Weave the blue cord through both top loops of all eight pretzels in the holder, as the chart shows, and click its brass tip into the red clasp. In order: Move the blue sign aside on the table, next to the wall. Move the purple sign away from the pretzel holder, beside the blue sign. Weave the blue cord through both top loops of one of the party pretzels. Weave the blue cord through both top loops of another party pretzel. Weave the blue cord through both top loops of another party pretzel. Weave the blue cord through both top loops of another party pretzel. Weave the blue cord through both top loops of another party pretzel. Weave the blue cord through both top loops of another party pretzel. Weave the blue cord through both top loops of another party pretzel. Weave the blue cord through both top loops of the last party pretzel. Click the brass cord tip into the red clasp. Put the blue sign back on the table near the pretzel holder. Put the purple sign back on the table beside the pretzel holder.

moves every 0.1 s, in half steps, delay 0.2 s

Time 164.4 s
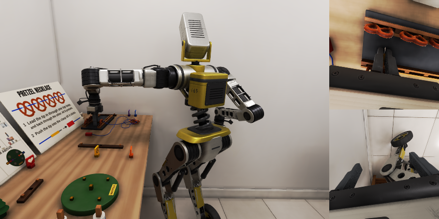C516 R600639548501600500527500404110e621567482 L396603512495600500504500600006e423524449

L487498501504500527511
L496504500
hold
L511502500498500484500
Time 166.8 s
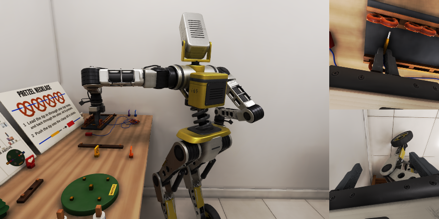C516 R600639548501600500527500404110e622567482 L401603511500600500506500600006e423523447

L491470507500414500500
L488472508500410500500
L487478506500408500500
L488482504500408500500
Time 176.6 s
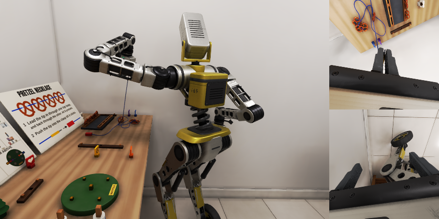C516 R600639548501600500527500404110e621567482 L438526533479593529423466553006e423504457

L491434512505532526500
L493432512506530528500
L494432510506530528500
L494432509504530527500
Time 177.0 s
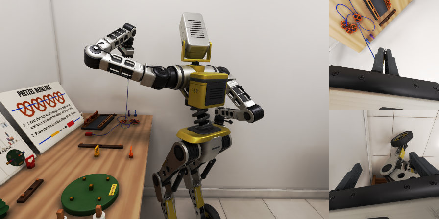C516 R600639548501600500527500404110e621567482 L436512535471587540446450568006e424500457

L496430511504528527500e509476506
L497430512502528529500e510472506
L498430510501528530500
L499428508501526530500
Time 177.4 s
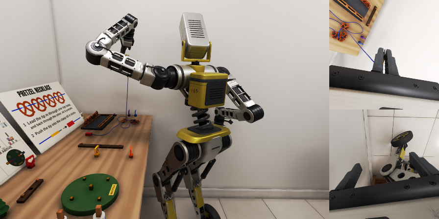C516 R599640548501600500527500404110e621567482 L434496537464578551474439575006e425496459

L501430509501524530500
L501434509499524530500
L501444509495522528500
L500466504497514518500
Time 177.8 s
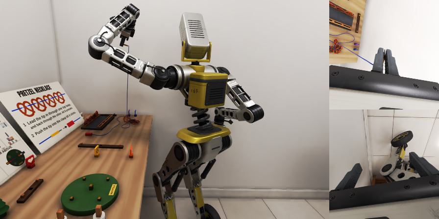C516 R600639548501600500527500404110e621567482 L434483539459570558500437577006e428490461

hold
L500500500
hold
hold
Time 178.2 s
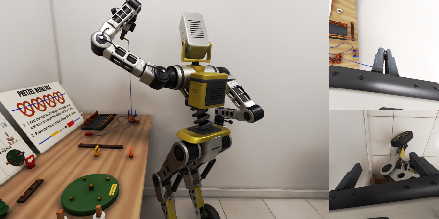C516 R600639548501600500527500404110e621567482 L435473540455565562520440577006e429487463

hold
hold
hold
hold
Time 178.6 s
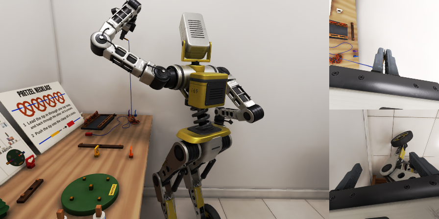C516 R600639548501600500527500404110e621567482 L435473540455565562520440577006e429487463

hold
hold
hold
hold
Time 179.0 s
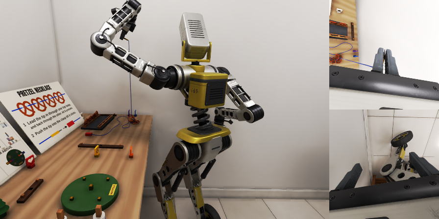C516 R600639548501600500527500404110e621567482 L435473540455565562520440577006e429487463

hold
hold
L501532498492500493500
L501568496484500487500e491518490
L501598498481500484500
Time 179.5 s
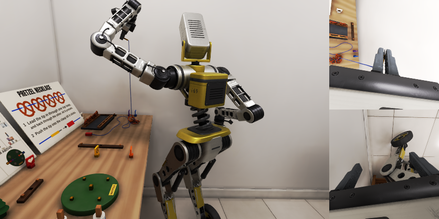C516 R600639548501600500527500404110e621567482 L435473540455565562520440577006e429487463

L503614497481502484500
L504622495481502484500
L502622494479500483500
L504622495478500485500e489538485
